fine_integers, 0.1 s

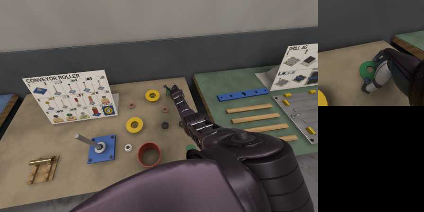R 616 -304 1, 49 28 -83, 50 -87 0, 33, tips 14 8 92, 13 72 93, 5 37 62, -8 34 55, -18 33 50. Base. Camera 115 -26 694, 49 -19 -85, -36 -93 0
61629,-30354,148,-27741,-7419,-8477,3336,1374,828,9196,1286,7181,9299,528,3667,6233,-815,3400,5534,-1814,3265,5008,0,0,0

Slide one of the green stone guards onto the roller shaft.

61592,-30341,9,-27746,-7417,-8452,1832,1306,1100,9448,1286,6481,9199,528,3667,5933,-815,3400,5334,-1714,3265,4808,-2,-7,0
